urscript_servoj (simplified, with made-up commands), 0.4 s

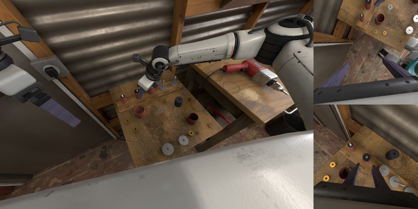R joints 94 26 -107 96 -100 53 29, 532 -24 840, 29 28 -91, 71 -71 0, 47. L joints 100 60 -79 120 -76 104 -157, 370 250 989, 0 0 -100, -64 -77 0, 128. Torso joints 316. Base. Head -12 55. Camera 141 -15 1274, 56 -12 -82, -21 -98 0
right: servoj([1.6472, 0.4536, -1.8703, 1.6765, -1.7401, 0.9285, 0.5135])
right: rq_move(161)
left: servoj([1.7382, 1.0431, -1.3863, 2.1016, -1.3258, 1.8105, -2.7453])
left: rq_move(0)
set_torso([0.316])
set_base([0.000, 0.000, 0.0000])
set_head([-0.2095, 0.9583])

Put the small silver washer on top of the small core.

right: servoj([1.6972, 0.4538, -1.8999, 1.6860, -1.5511, 1.1535, 0.4359])
left: servoj([1.7325, 1.0460, -1.3895, 2.1062, -1.3324, 1.8046, -2.7453])
set_torso([0.319])
set_base([0.000, 0.000, 0.0001])
set_head([-0.2113, 0.9577])
